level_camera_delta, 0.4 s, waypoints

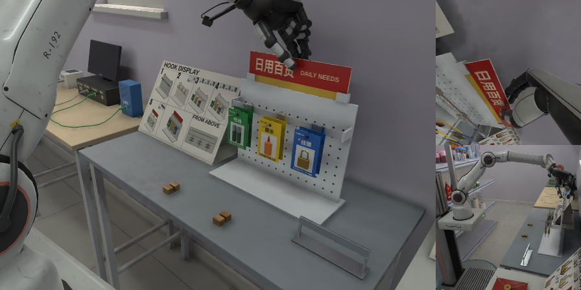R 205 177 887, 50 77 -39, 67 -6 74, 24, tips 21 44 177, 33 89 178, 9 90 178, -14 57 89, -30 55 83. Base. Camera 542, 1 43 90, 100 -1 0

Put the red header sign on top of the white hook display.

R485443483500500500536t500482500i500518500m500518500r500500504l500500500 B500500500
